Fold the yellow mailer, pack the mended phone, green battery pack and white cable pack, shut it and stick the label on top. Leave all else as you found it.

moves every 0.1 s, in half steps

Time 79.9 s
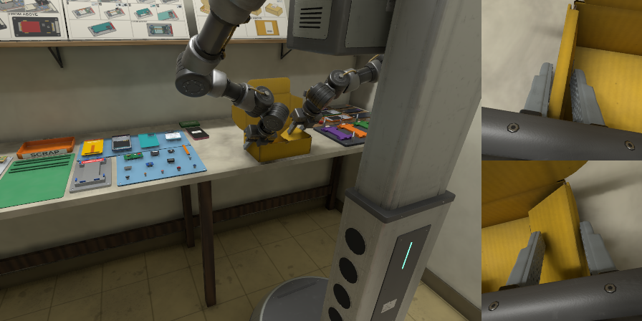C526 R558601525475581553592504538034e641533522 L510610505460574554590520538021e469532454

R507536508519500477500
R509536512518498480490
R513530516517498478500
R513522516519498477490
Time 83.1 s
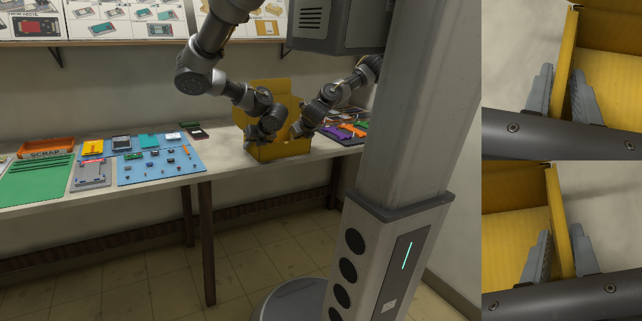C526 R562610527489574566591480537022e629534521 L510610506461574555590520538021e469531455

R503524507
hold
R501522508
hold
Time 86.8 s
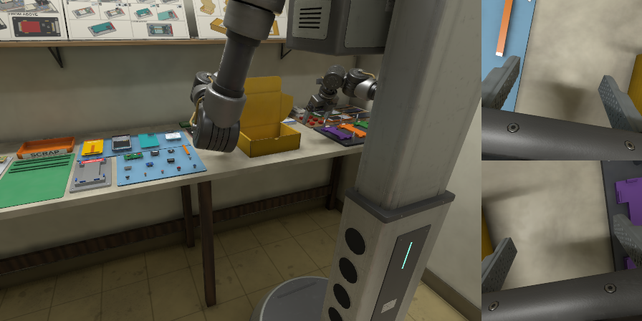C526 R584595545487591538591496542106e644560471 L475596501479591536592505540086e488558410

R513550532477504503500e410510476 L468546534488496481500e523500564
R503530518488502503500e457502500 L484526524494498490500e504496537
Re493500505 L496506506
hold
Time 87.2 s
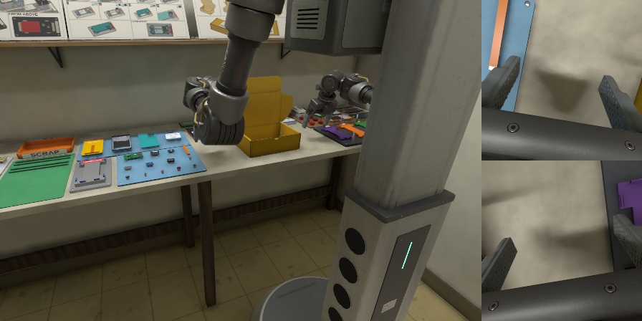C526 R585601549486594531591500541106e632561468 L471601506485594532591500541086e491558419

hold
R498500501
L499502503
L500500500
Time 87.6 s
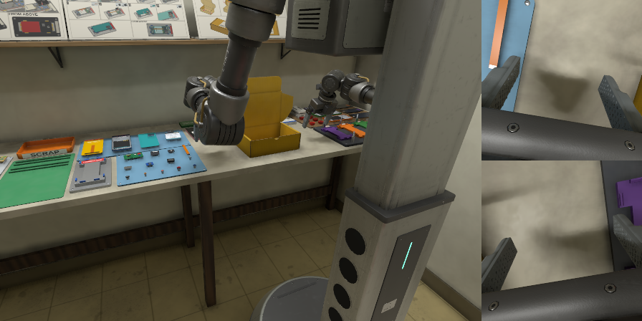C526 R585601548486594531591500541106e633561468 L472601506485594532591501541086e491557418

L501498497
hold
hold
hold
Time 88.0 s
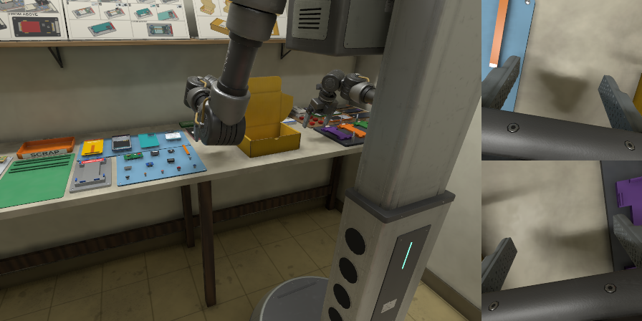C526 R585601548486594531591500541106e633561468 L472601505485593532591501541086e491558418

hold
B505500500
B517500500
B532500500
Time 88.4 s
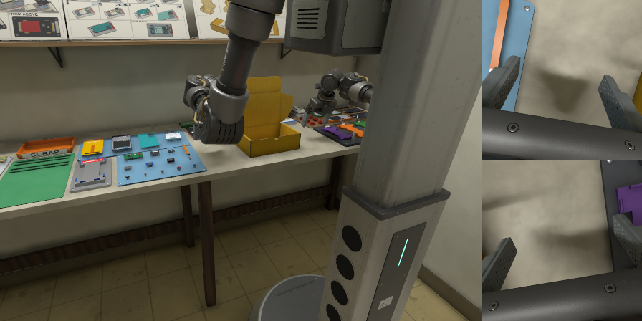C526 R584600551486594532591500541106e632561470 L471600508485593533591501541086e490558421

B546500500
B555500500
B557500500
B553500500
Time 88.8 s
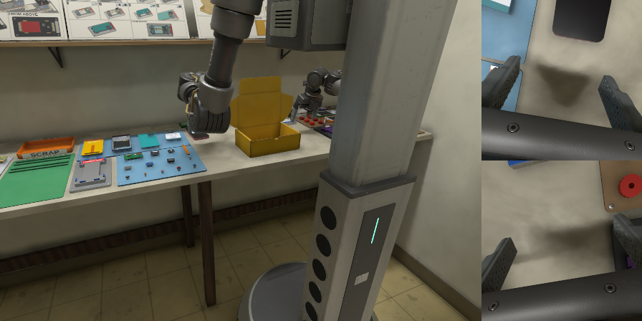C526 R574601573486594531591500541106e624561489 L461601530485594532591501541086e482558440

B544500500
B529500500
hold
hold
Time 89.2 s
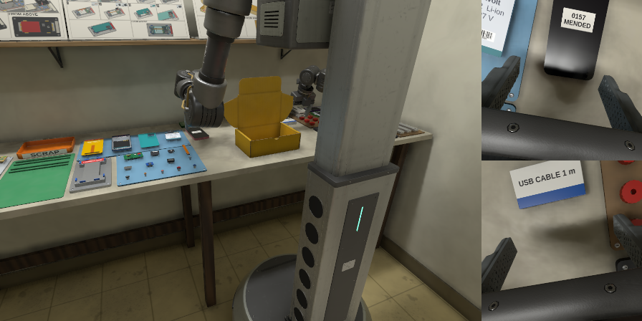C526 R570601582486594531591500541106e618561501 L457601539485594532591501541086e476558452

hold
hold
hold
hold
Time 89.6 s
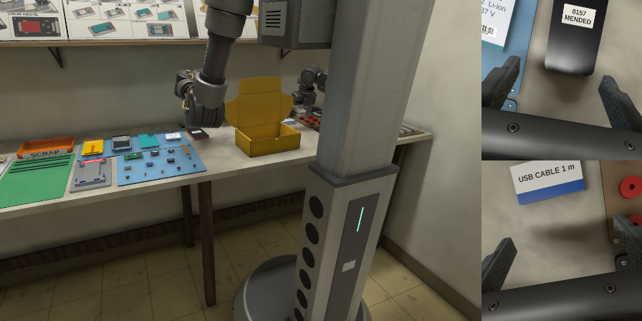C526 R571601581486594531591500541106e618561501 L457601538485594532591501541086e477558451

hold
hold
hold
hold
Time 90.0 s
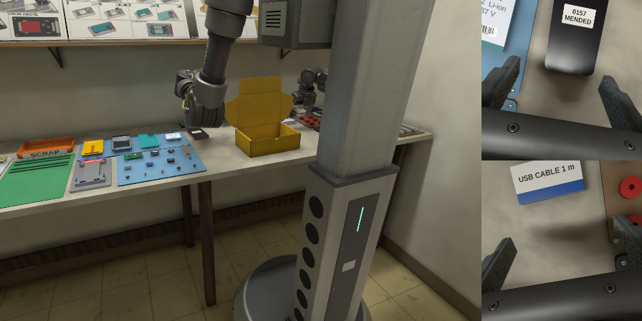C526 R571601581486594531591500541106e618561501 L457601538485593532591501541086e476558451

hold
L487504538500498500500
L476510574499494498500
L473526588497492499500
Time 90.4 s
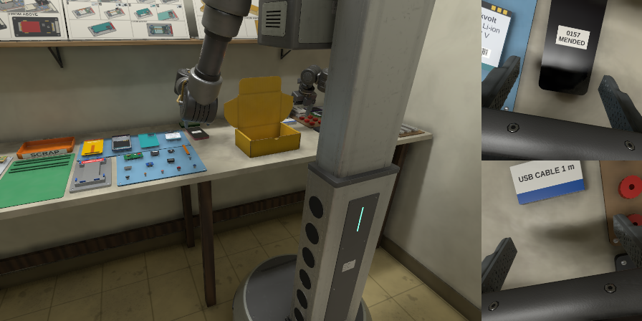C526 R571601581486594531591500541106e618561501 L454602547485594531590500543086e471555456

L483544576497492499500
L492552544
L498548516502498499500
L499534498
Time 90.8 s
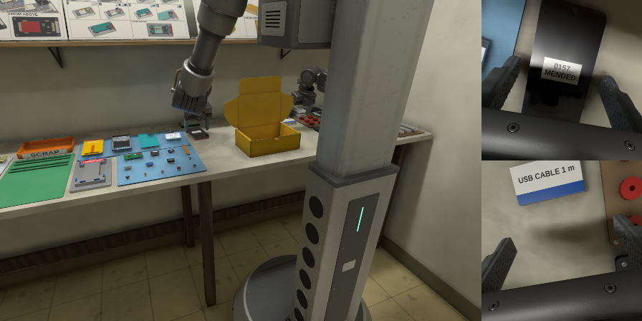C526 R571601581486594531591500541106e618561501 L453612555484594530589500546086e464550465

L499522498502500499477
L499512503
L500508504
hold
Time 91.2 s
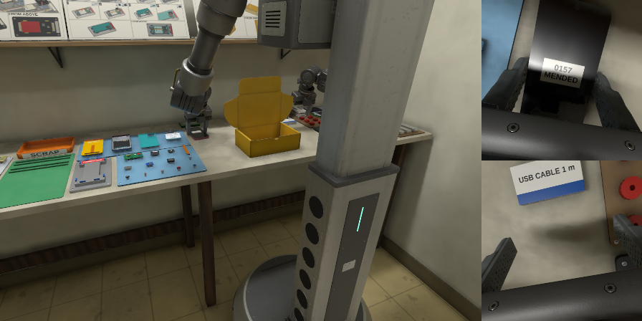C526 R571601581486594531591500541106e618561501 L452614555484594530589500546070e464550465

hold
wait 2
L500500500500500500490
hold
L500492500
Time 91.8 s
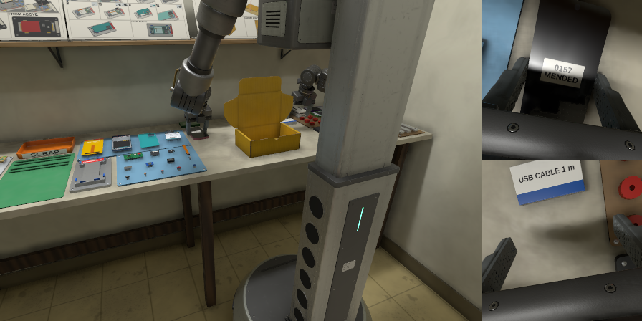C526 R571601581486594531591500541106e618561501 L452614555484594530589500546070e464549465

L500478500
L500452500
L502436499
L502450499
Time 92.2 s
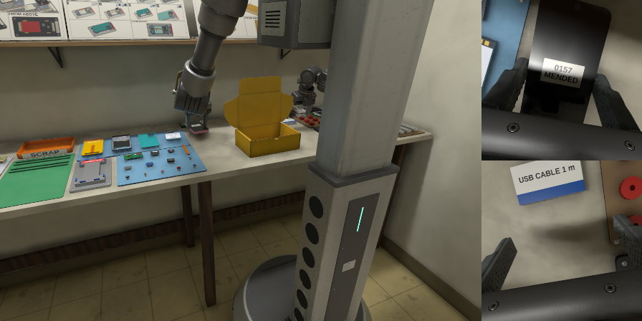C526 R571601581486594531591500541106e618561501 L453605555484594531589500546070e466550465

L500478500
hold
hold
hold
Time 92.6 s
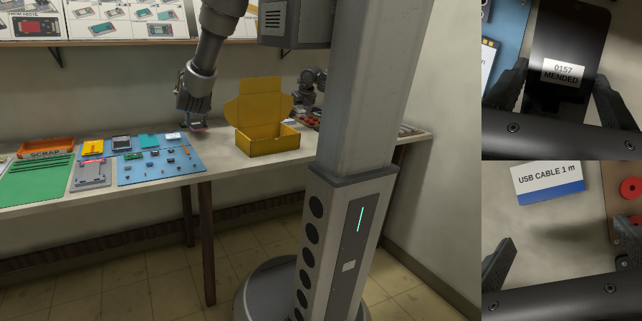C526 R571601581486594531591500541106e618561501 L452604555484594530589500546070e467551465

hold
hold
L504496499
L503496497
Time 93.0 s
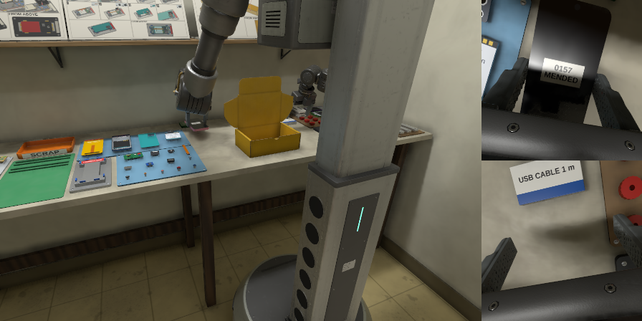C526 R571601581486594531591500541106e618561501 L453603555484594530589500546070e467551465

L503496497
hold
hold
hold
Le484492504
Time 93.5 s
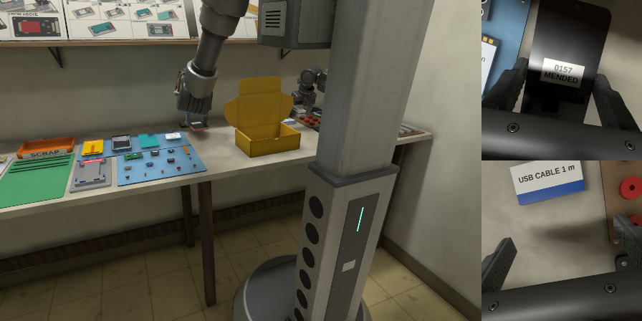C526 R571601581486594531591500541106e618561501 L453603555484594530589500546070e467551465

Le467482509
Le455476512
L500500500e454472514
Le452470515
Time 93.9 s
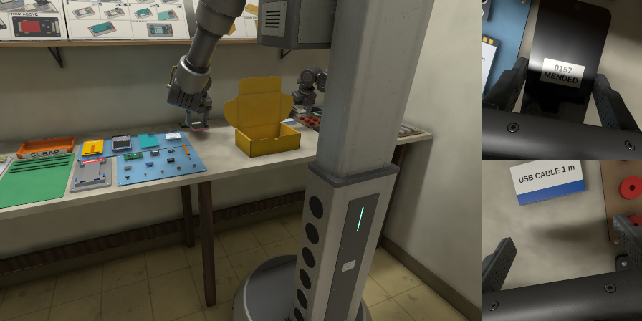C526 R571601581486594531591500541106e618561501 L453603555484594530589500546070e460547467

Le453466517
Le453464517
Le454460519
Le455458518
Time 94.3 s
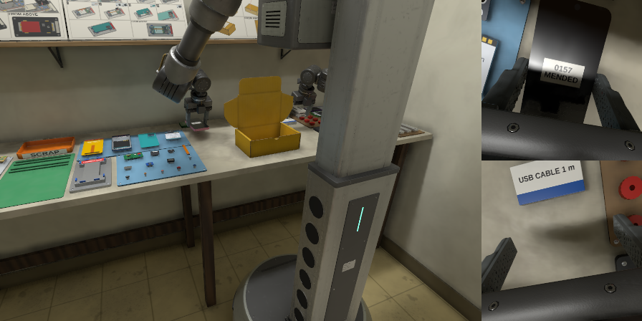C526 R571601581486594531591500541106e618561501 L453603555484594530589500546070e450540470

Le459458521
Le461456522
L501492487500506500500e459460510
L505476453500520500500e449472471
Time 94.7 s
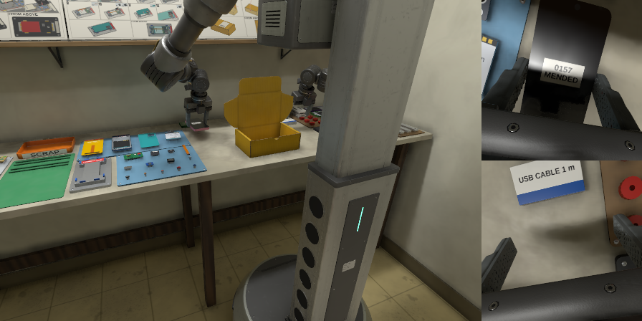C526 R571601581486594531591500541106e619561501 L453603554484594531589500545070e442531473

L511466416500534500500e443482432
L520464395501542502500
L531470389501544502500
L539478392500544500500
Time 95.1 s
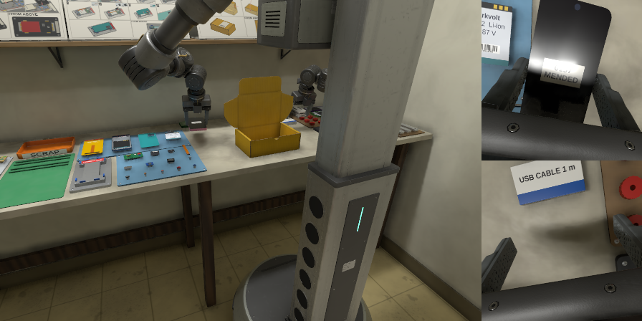C526 R570601581486594531591500541106e618561501 L457597536491594534598501521070e432528458

L544480394500544500500
L545482396501544502500
L546482395501544502500
L548482394501544502500
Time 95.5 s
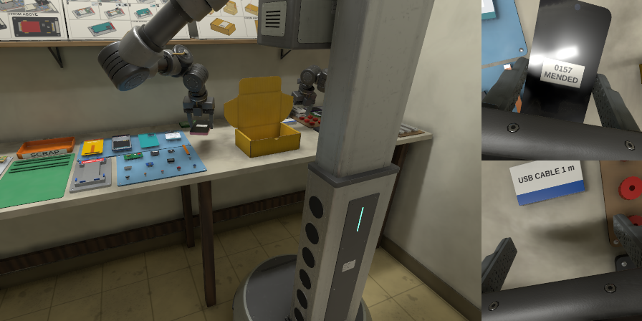C526 R571601581486594531591500541106e618561501 L465593515501594535600502492070e426525441

L554482399500544500500
L567484409500542500500
L582486426501542502500
L600490458501542502500
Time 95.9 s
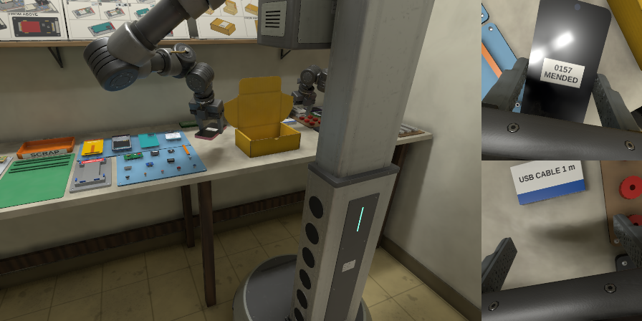C526 R571601581486594531591500541106e618561501 L478590497510593534593503463070e424524431

L611494492501544502500e527532584
L612498526498544501500e528522633
L607500546498544501500e532504660
L604502555498542501500e539492663
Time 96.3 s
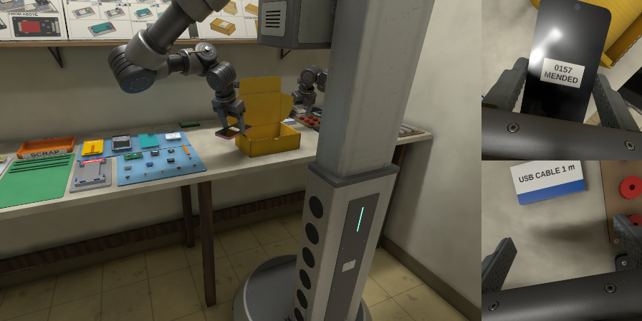C526 R571601581486594531591500541106e618561501 L500589499519594529578504437070e430528453

L601502554501542502500e549488650
L602502556501542502500e561486637
L601504554501542502500e570492616
L599504559501542502500e579498600
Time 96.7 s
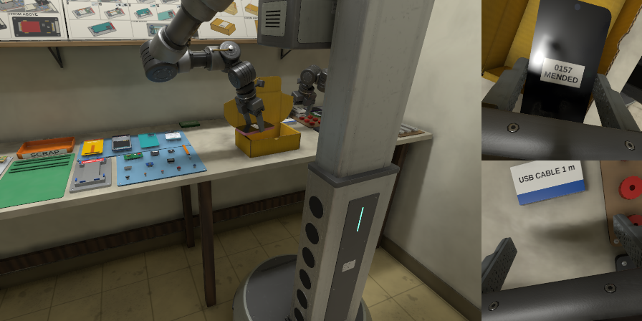C526 R571601581486594531591500541106e619561501 L520591510526594523556505418070e442526480

L585512552500538500500e571506571
L552530533500524500500
L519550510
L499560498502500499500e505542453
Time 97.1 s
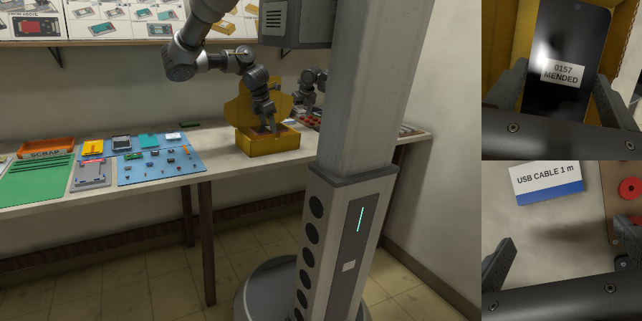C526 R571601582486594531591500541106e618561501 L532596518529594517540505409070e452529488

L494562496
L497562497
L497556499
L498542501
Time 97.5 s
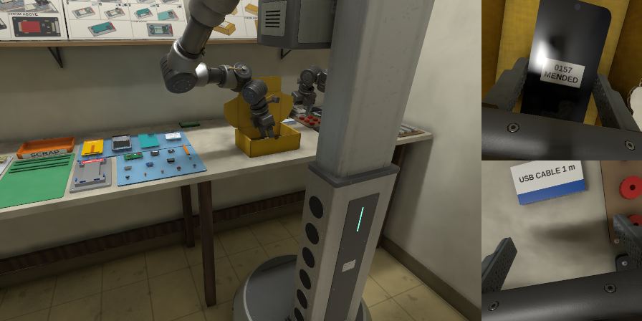C526 R571601581486594531591500541106e618561501 L532608517529594518541505409070e453536480

L497526499
L497512499
L499506498500500500511
hold
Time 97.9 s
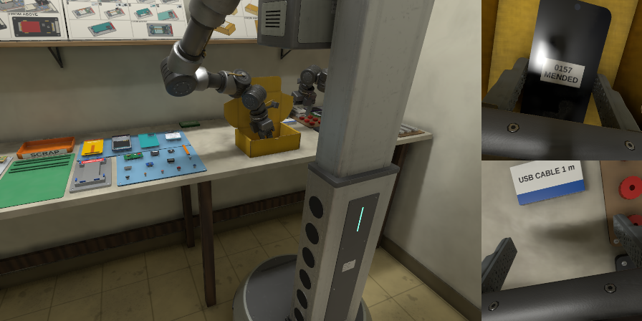C526 R571601581486594531591500541106e618561501 L531612518529594518541505409075e454537478

hold
hold
L499502498
hold
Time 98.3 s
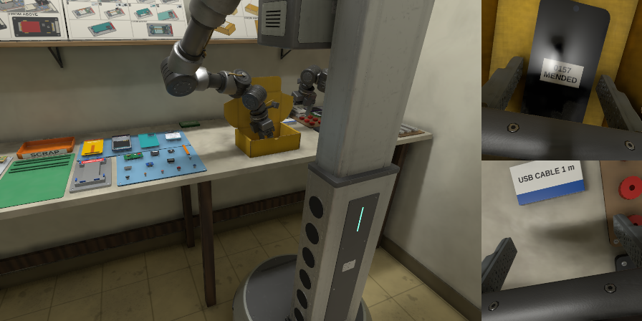C526 R571601581486594531591500541106e619561501 L531612517529594518541505409081e454537478

hold
hold
L500480500
L500460500
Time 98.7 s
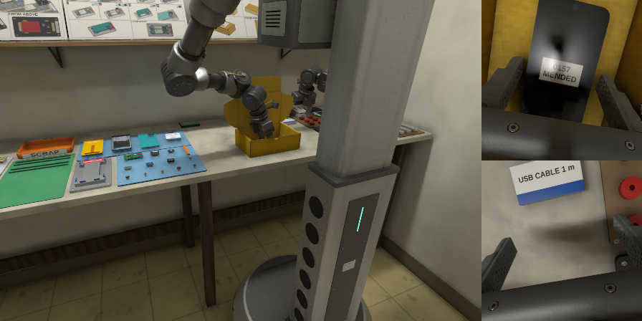C526 R571601581486594531591500541106e619561501 L531612517529594518541505409081e454537478

L500442500
L501440497
L503436497
L499436492
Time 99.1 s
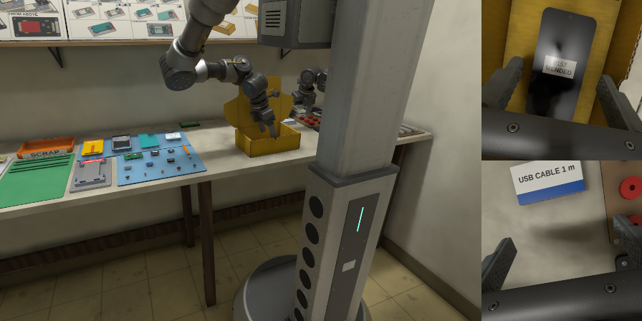C526 R571601581486594531591500541106e619561501 L532600517529594519541505409081e452533483

L473434481e467450530
L442440467500498500503e435436511
L413462455502484499500e413450461
L400488450503470497506e410478409
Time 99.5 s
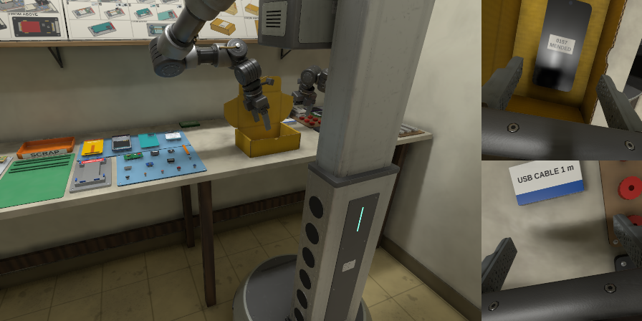C526 R571601582486594531591500541106e618561501 L522589512528594521544506410083e442524484

L395504447503462497500
L394506450505460496500
L394504452505460496500
L392506457505460496505
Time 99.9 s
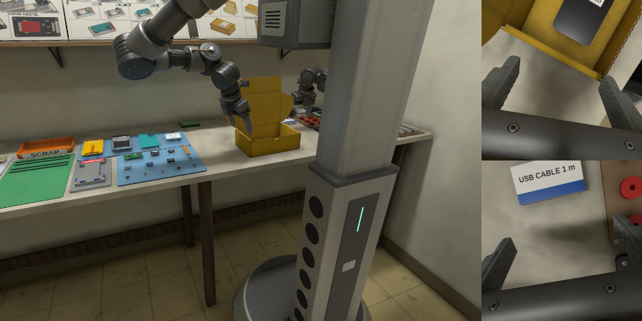C526 R571601581486594531591500541106e618561501 L501589501524592530567507426087e425521457

L390508473505460496500
L388510495507460495503
L394510532507458497500
L409512562506460498500
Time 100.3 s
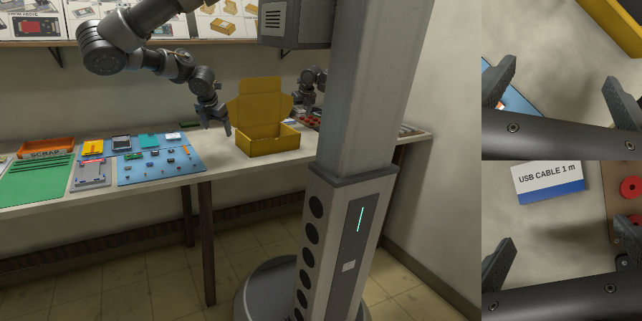C526 R571601581486594531591500541106e618561501 L480591500517591539585507447095e417514434

L428512589505460496500e499498524
L440514602505460496505e507510545
L450514606506460498500e513518555
L451512608506460498503e520524561
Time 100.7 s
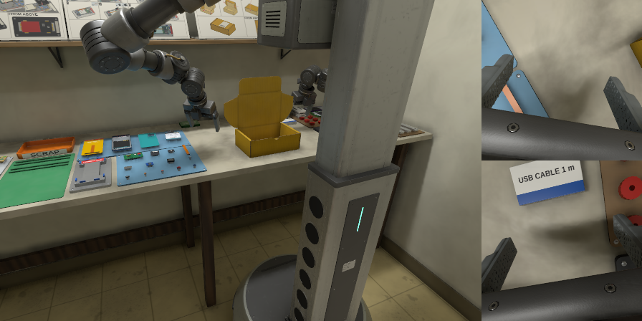C526 R571601581486594531591500541106e618561501 L466594519507589545596506472100e419515441

L454512607506460498500e523524564
L455512608506458498500e526526565
L457514608506458498500e532526569
L457512608505460496505e535524572
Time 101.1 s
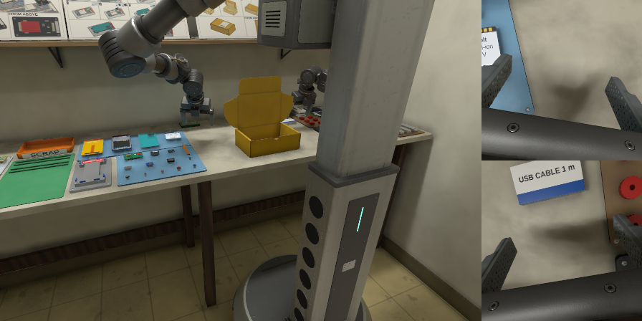C526 R571601581486594531591500541106e618561501 L457597540496587549600504501103e424520454

L457512608505460496500e538520573
L457512608506460498500e544518577
L459512607506460498500e552516581
L462510599506462498500e553512578
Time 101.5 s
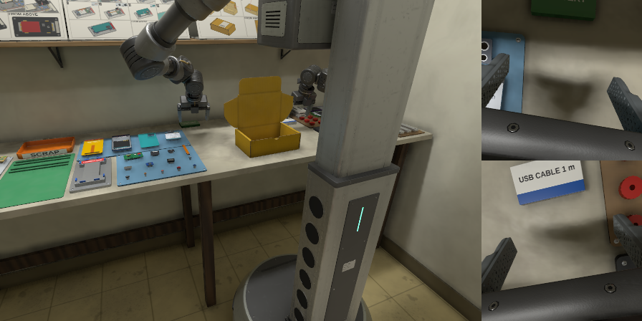C526 R571601581486594531591500541106e618561501 L448599561485586549596501528108e432524470

L477506565504476499500
hold
L499500503501498502500
hold
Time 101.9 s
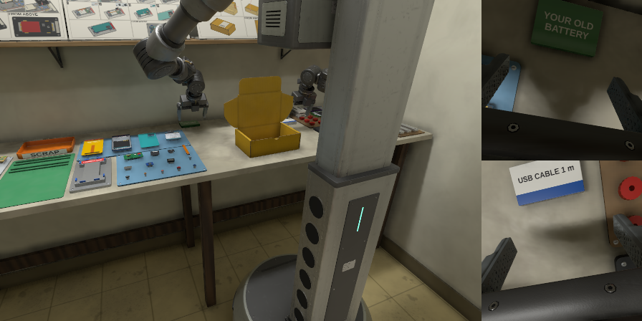C526 R571601581486594531591500541106e619561501 L445600570480585549592500538108e437524477

hold
R484502535 L484502536
R466508565500500500497 L471508572
R458522577 L470524587
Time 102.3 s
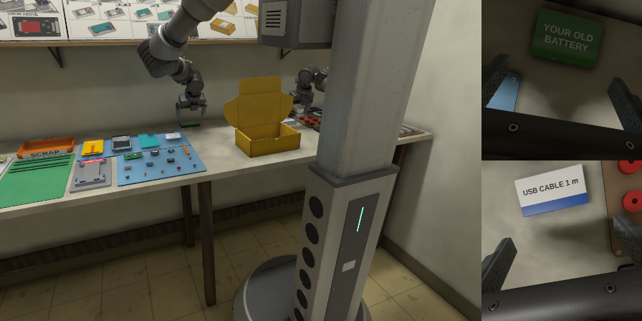C526 R568601587486594531591500541106e617560507 L442601576479585549592500538108e440523482

R462540561 L478544574500502500500
R478548532 L490550540
R492544507 L496542512
R501534497 L501534497
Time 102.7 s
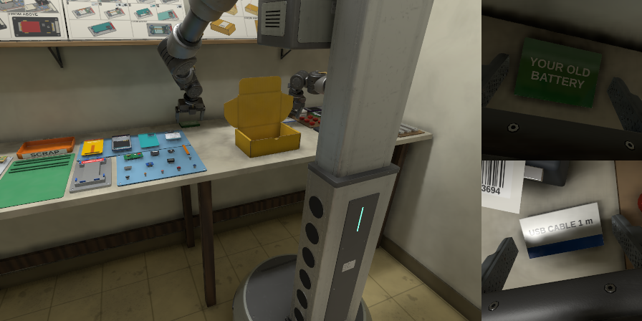C526 R562610595486594531591500541103e617557518 L439610586480585549593500538108e452523494

R500522500500502500478 L498522501500500500478
R497512503 L499512507
R499506503500500500500 L498506505
R500506500 L501504502
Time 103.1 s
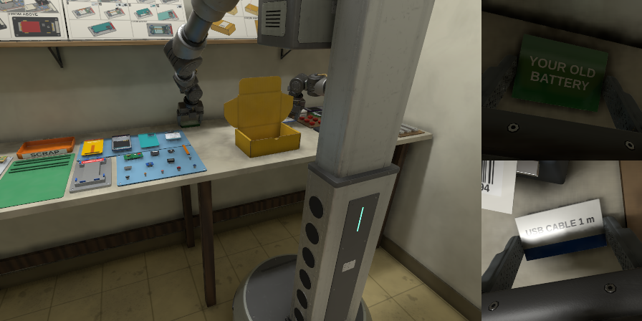C526 R562612596486594531591500540086e618557519 L439613587480585549593500538092e455524496

hold
R500506500500500500492
hold
L500502500500500500490
R500504500 L500500500
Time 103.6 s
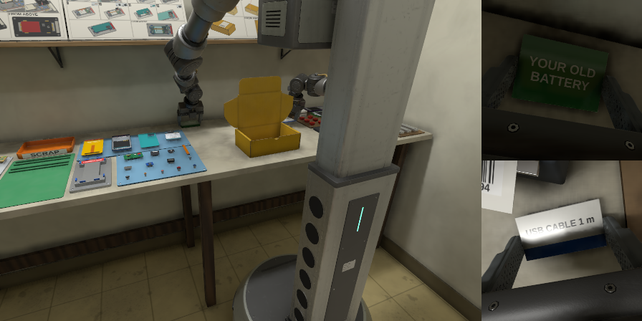C526 R562612596486594531591500541086e618556519 L439613586480585549593500538091e455524496

R500496500 L500492500
R502484499 L501480502
R503456492 L499454503
R506436483 L498436501e453476484
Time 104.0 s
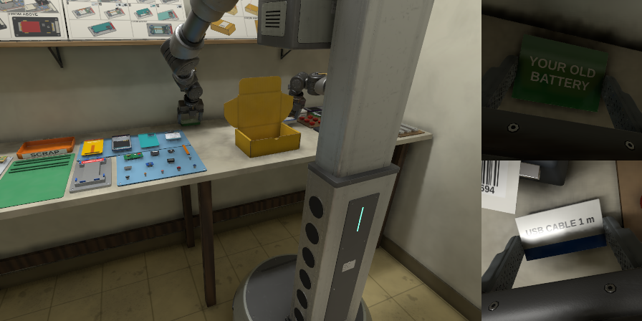C526 R563609595486594531591500541086e617557517 L439609587480585549593500538091e452523494

R509444475 L499448498
R512466476499498498500 L499476498
R509486486
hold
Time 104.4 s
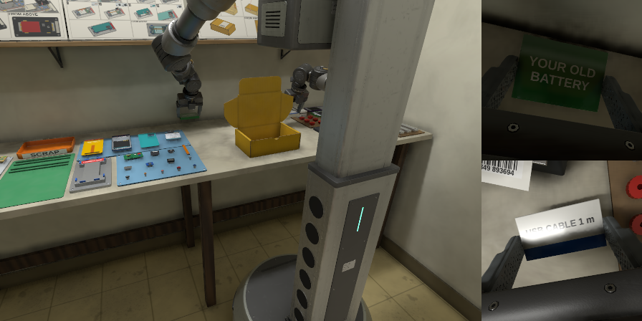C526 R564600591486594531591500541086e615559512 L439602586480585549593500538091e447520493

hold
hold
hold
hold
